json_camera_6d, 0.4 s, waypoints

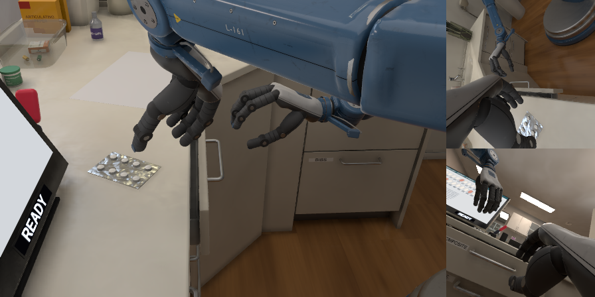R 57 -41 1039, -81 57 12, -56 -71 -42, 46, tips 21 33 177, 30 100 178, 6 100 178, -18 101 173, -39 104 155. L -102 -18 731, -50 71 50, -59 14 -79, 84, tips 21 -14 177, 30 -119 178, 6 -119 178, -18 -120 173, -39 -123 155. Camera 636, 1 -84 -55
{"right": {"position": [0.057, -0.041, 1.039], "rotation": [0.152, 0.407, -0.901, -0.564, -0.713, -0.417], "gripper": 0.046, "thumb": [0.021, 0.033, 0.177], "index": [0.030, 0.100, 0.178], "middle": [0.006, 0.100, 0.178], "ring": [-0.018, 0.101, 0.173], "little": [-0.039, 0.104, 0.155]}, "left": {"position": [-0.102, -0.018, 0.731], "rotation": [0.630, 0.692, -0.353, -0.594, 0.137, -0.792], "gripper": 0.084, "thumb": [0.021, -0.014, 0.177], "index": [0.030, -0.119, 0.178], "middle": [0.006, -0.119, 0.178], "ring": [-0.018, -0.120, 0.173], "little": [-0.039, -0.123, 0.155]}}

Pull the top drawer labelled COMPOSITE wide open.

{"right": {"position": [0.035, -0.004, 1.021], "rotation": [0.205, 0.534, -0.820, -0.556, -0.626, -0.546], "gripper": 0.046, "thumb": [0.022, 0.033, 0.177], "index": [0.030, 0.100, 0.177], "middle": [0.006, 0.100, 0.178], "ring": [-0.018, 0.101, 0.173], "little": [-0.039, 0.104, 0.155]}, "left": {"position": [-0.149, -0.019, 0.777], "rotation": [0.798, 0.591, -0.117, -0.400, 0.375, -0.836], "gripper": 0.084, "thumb": [0.022, -0.014, 0.177], "index": [0.030, -0.119, 0.178], "middle": [0.006, -0.119, 0.178], "ring": [-0.018, -0.120, 0.173], "little": [-0.039, -0.123, 0.155]}}
